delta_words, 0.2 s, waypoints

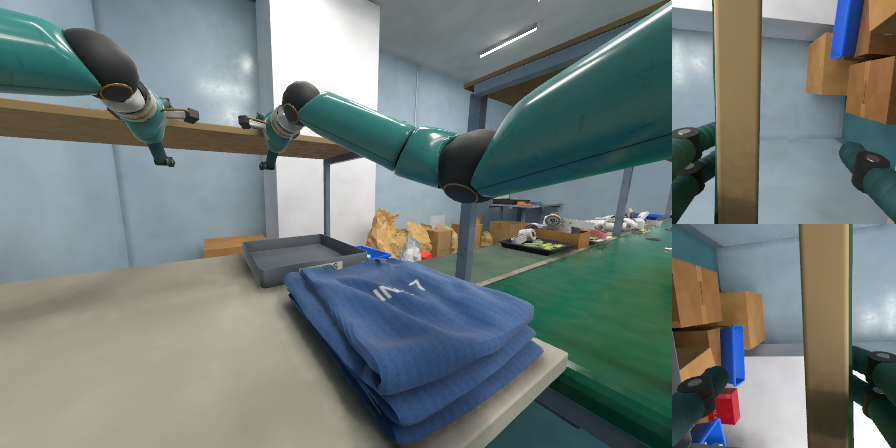R -196 -111 614, -58 17 79, -8 -98 16, 80, tips 0 -49 145, 12 48 147, -12 48 147. L -371 -110 517, -35 17 92, 7 99 -15, 80, tips 0 49 146, 12 -48 146, -12 -48 147. Base. Head -28 9. Camera 235, 0 15 99, 100 0 0

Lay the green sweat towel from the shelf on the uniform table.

R down 2 tipright 1 close 1t500500500i500500500m500500500 L down 3 tipaway 0 close 1t500500500i500500500m500500500 B500500500
